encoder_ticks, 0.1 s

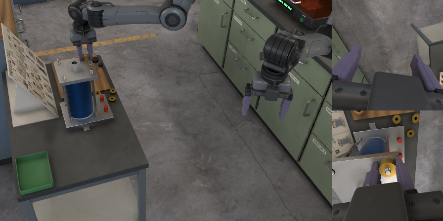R joints 0 13 91 76 19 -89 40, 11 -712 266, 0 0 -100, -52 86 0, 31. L joints 24 -12 -38 88 13 -115 28, 461 -56 455, 0 0 -100, 0 -100 0, 94. Torso joints 709. Base. Camera 1310 -266 1191, -74 -6 -67, -11 99 4
2048,2201,3078,2913,2261,1031,2499,31,2317,1909,1616,3054,2194,740,2363,94,709,0,0,2048

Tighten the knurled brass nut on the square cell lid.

2050,2203,3072,2909,2298,1032,2542,19,2317,1909,1616,3055,2194,740,2363,94,709,0,0,2048
